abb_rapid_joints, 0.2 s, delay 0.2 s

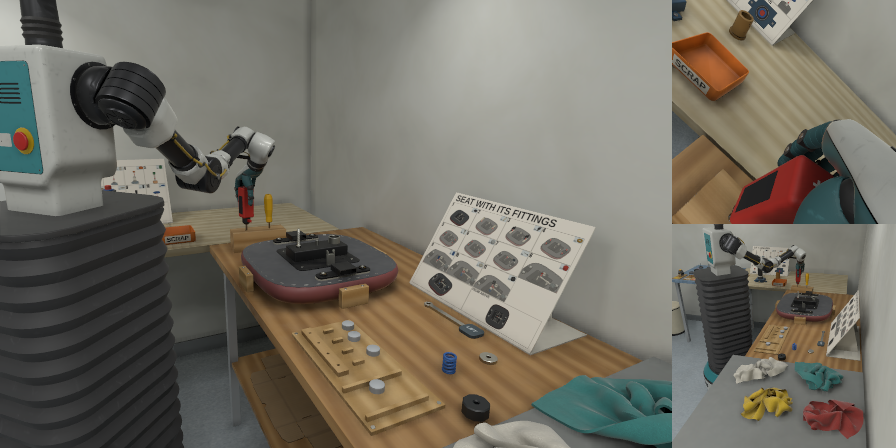R joints 51 -10 59 21 -85 -47, 639 -48 160, 0 1 -100, 55 83 1, 60, tips 14 9 124, 21 83 126, 4 84 126, -13 81 122, -28 84 110. Torso joints 399. Base. Camera -657 -820 473, 92 31 -26, 32 -95 2
MoveAbsJ [51.2,-10.3,59.3,21.5,-85.2,-46.7], vmax, fine, tool0;
g_MoveTo 59.6;
Set_thumb [14.2,8.9,124.5];
Set_index [20.5,83.2,125.6];
Set_middle [3.8,83.7,125.7];
Set_ring [-13.0,81.5,122.3];
Set_little [-27.8,84.1,110.0];
Set_torso [398.7];
Set_base [0.0,0.0,0.0];

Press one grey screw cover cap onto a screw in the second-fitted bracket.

MoveAbsJ [51.4,-10.4,59.7,21.4,-85.7,-46.4], vmax, fine, tool0;
g_MoveTo 70.4;
Set_thumb [15.2,3.8,124.5];
Set_index [20.5,88.7,125.4];
Set_middle [3.8,90.4,125.5];
Set_ring [-12.9,90.0,122.0];
Set_little [-27.8,91.6,108.4];
Set_base [-0.1,-0.1,0.0];
